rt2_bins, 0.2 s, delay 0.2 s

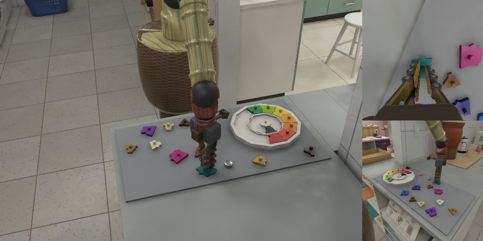R 628 -330 41, 0 0 -100, -99 -10 0, 11. Base. Camera 1355 -893 922, -67 44 -60, 58 81 -6

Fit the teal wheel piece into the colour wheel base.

0 128 128 128 128 128 128 243 128 128 128
